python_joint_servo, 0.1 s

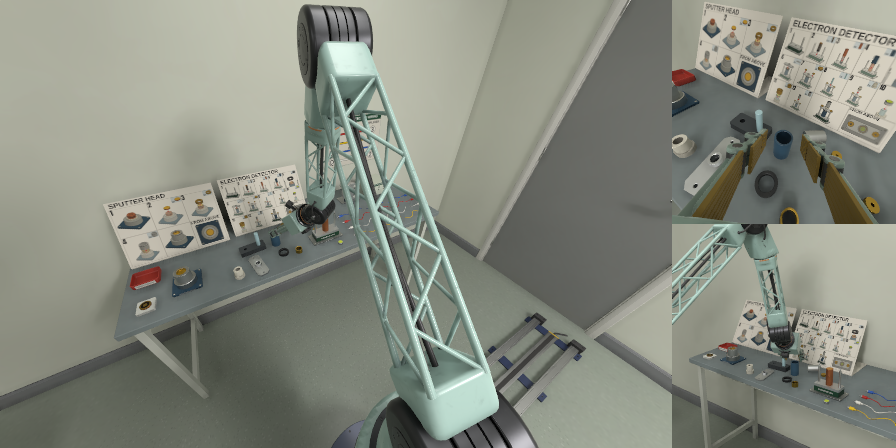R joints 10 46 121 137 40 12, 906 -1 118, 70 33 -64, 42 -91 0, 66. Torso joints 153. Base. Camera 56 168 776, 69 -39 -61, -49 -87 0
arm.servo_j([0.172, 0.800, 2.111, 2.388, 0.702, 0.202])
arm.gripper.move(0.066)
torso.move(0.153)
base.move(0.000, 0.000, 0.000)

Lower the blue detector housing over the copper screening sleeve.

arm.servo_j([0.166, 0.818, 2.094, 2.396, 0.702, 0.200])
